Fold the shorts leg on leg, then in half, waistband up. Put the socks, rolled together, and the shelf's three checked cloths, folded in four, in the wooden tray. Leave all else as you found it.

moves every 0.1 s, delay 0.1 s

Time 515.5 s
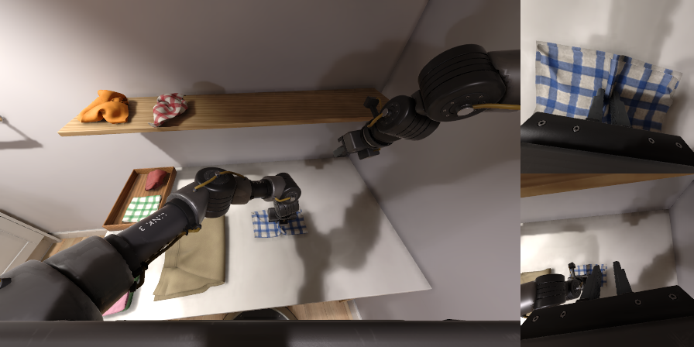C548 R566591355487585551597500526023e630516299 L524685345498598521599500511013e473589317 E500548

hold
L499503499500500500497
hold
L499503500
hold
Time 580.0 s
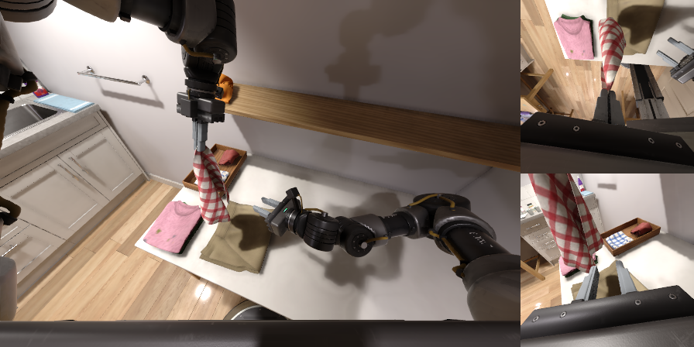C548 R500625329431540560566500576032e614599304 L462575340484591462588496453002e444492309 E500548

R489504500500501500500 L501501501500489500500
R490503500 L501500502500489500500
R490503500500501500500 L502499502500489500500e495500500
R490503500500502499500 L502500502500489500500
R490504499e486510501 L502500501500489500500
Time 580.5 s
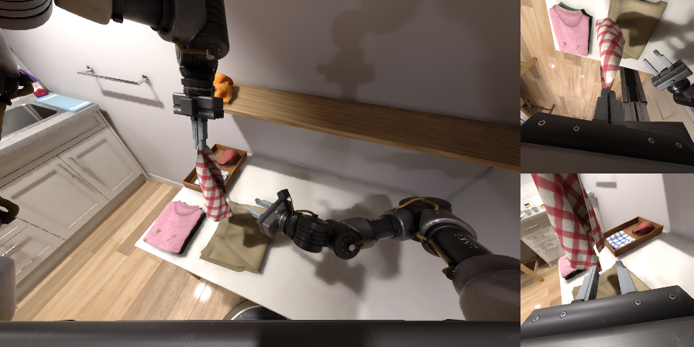C548 R494627329432540561567500574032e607605305 L463575341492591460596496472002e441493311 E500548

R490504499500501500500e488507501 L501500502500490500500
R491503500e490506500 L501500502500492500500
R495502500 L501500502500494500500
R498501500
hold
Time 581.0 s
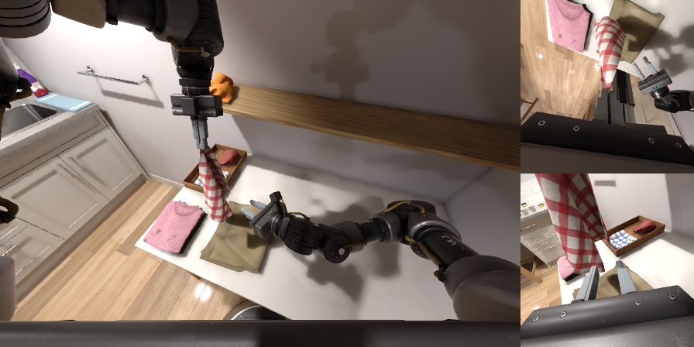C548 R491628329433541562568500574032e603607305 L464576342497591459599496485002e438495312 E500548

hold
hold
hold
hold
hold
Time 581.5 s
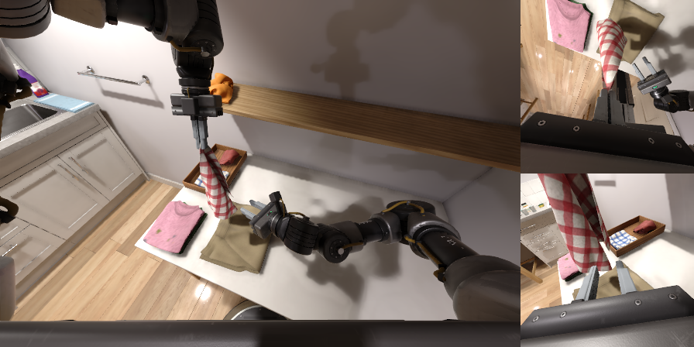C548 R491628329433540562568500574032e603607305 L464575342497591459599496485002e438495312 E500548

hold
hold
hold
hold
hold
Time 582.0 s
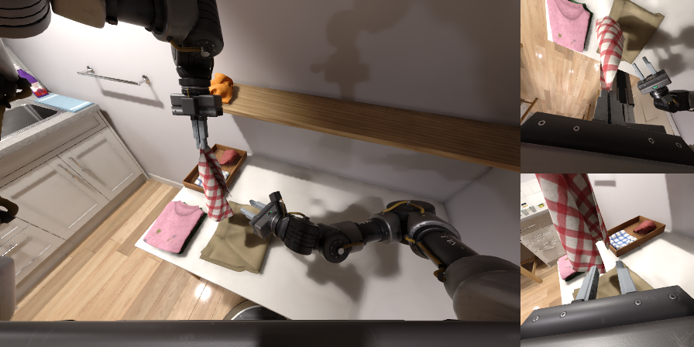C548 R491628329433540562568500574032e603607305 L464575342497591459599496485002e438495312 E500548

hold
hold
hold
hold
hold
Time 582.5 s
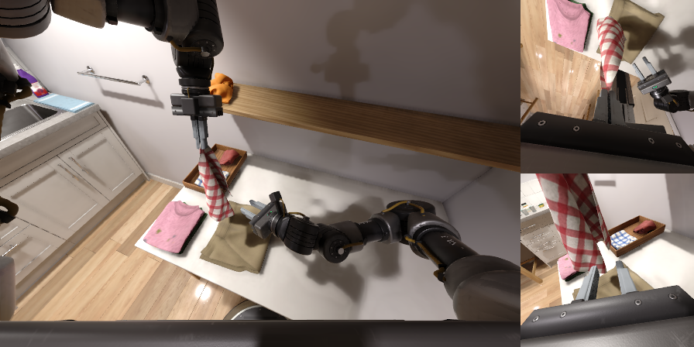C548 R491628329433540562568500574032e603607305 L464575342497591459599496485002e438495312 E500548

hold
hold
hold
hold
hold
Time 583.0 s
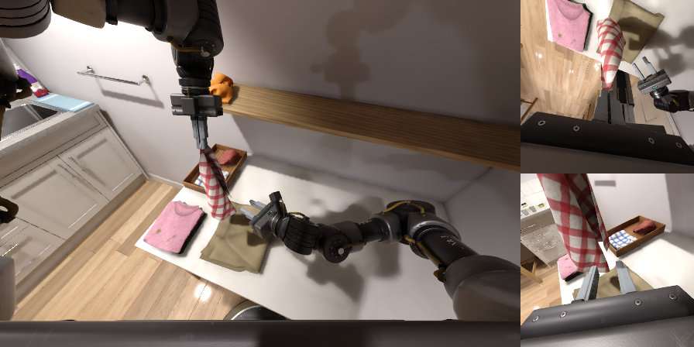C548 R491628329433540562568500574032e603607305 L464575342497591459599496485002e438495312 E500548

hold
hold
hold
hold
hold
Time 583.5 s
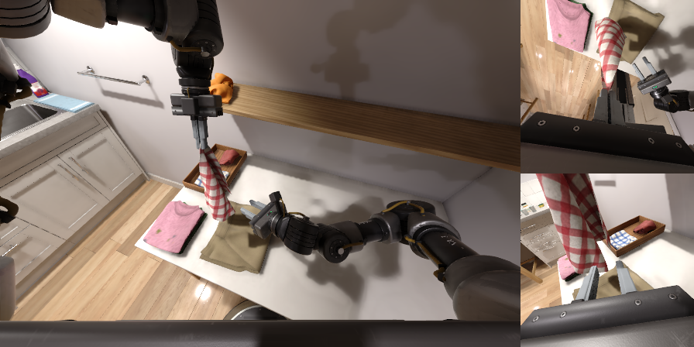C548 R491628329433540562568500574032e603607305 L464575342497591459599496485002e438495312 E500548

hold
hold
hold
hold
hold
